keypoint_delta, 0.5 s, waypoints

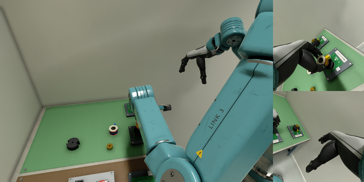R 227 353 630, 0 100 0, -56 0 83, 96, tips 15 -12 123, 21 106 124, 4 106 125. L 8 499 517, 0 100 0, 16 0 -99, 31, tips 15 -20 124, 25 -66 126, 7 -66 125. Base. Camera 1434, -1 56 83, 100 1 0

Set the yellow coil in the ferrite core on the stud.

R500500500 L500517500498500515503500486t502485497i498508498m500506498 B500500500
